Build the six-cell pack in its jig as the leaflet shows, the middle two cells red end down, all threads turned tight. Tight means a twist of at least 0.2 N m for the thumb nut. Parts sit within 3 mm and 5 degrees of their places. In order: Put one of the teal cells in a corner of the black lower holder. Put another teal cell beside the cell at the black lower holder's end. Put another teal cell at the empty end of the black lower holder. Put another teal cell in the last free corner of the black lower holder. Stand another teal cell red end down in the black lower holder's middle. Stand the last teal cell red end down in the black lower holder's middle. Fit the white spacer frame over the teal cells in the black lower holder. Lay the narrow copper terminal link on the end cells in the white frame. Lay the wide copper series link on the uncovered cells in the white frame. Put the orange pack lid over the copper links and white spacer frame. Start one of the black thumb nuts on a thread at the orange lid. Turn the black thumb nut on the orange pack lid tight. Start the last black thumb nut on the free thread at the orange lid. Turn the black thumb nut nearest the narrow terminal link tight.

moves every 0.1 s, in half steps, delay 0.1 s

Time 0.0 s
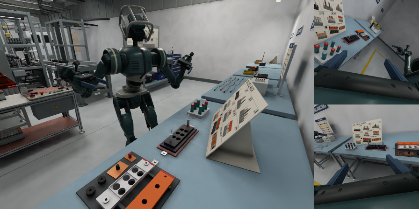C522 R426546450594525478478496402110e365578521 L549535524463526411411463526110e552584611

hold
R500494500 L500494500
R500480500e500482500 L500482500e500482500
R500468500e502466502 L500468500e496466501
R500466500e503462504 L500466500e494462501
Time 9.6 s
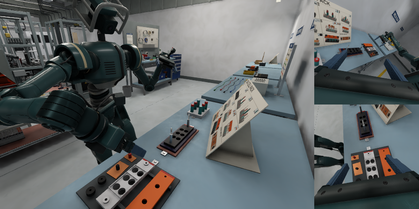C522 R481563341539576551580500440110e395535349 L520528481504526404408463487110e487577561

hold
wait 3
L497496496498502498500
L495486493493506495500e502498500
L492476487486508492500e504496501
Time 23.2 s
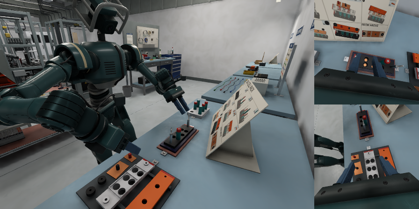C522 R482563341539576552580500440072e396535349 L543571420553575460440500420034e514566508

L544504594500500500500e511508592
L544504594e507504594
L544504594e503498593
L543504592e499494594
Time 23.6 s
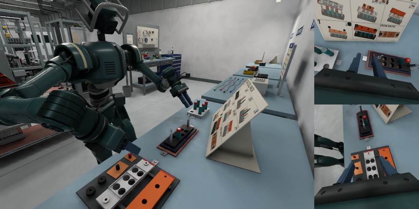C522 R482563341539576552580500440072e396535349 L552572441553575460440500420034e515567528

L543504592e495490594
L542504594500500498500e489486596
L542504596e483480595
L544504594e482474589
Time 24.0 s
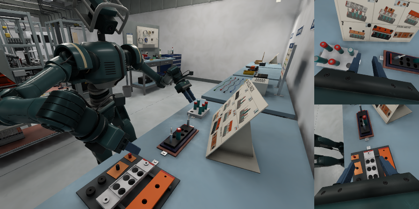C522 R482563341539576552580500440072e396535349 L561572462554574460440500420034e513563549

L544504594e480468587
L538512582e475472576
L531524566
L520532543
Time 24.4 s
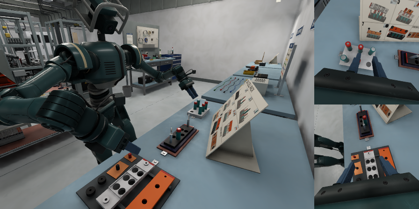C522 R482563341539576552580500440072e396535349 L570575480554574459440500420034e508557566

L510530521
L503522506
L500514500
hold
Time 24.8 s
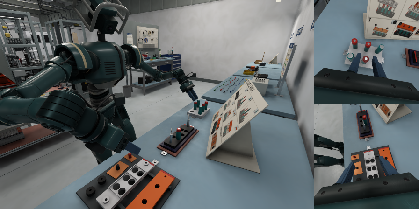C522 R482563341539576552580500440072e396535349 L571579483554574459440500420034e506557568

L500504500
hold
hold
hold
L500506498500500500495
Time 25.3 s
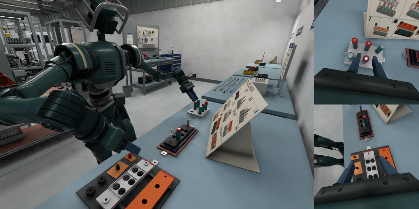C522 R482563341539576552580500440072e396535349 L571580483554574460440501420034e505557568

L502514498
L505526495
L507530495
L506526497
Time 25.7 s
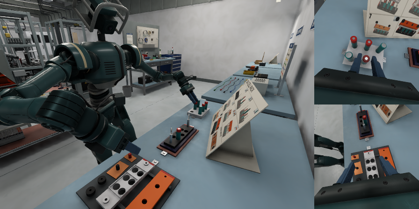C522 R482563341539576552580500440072e396535349 L572585482554574460440501420029e505559567

L502518498
L502508498
hold
L500500500
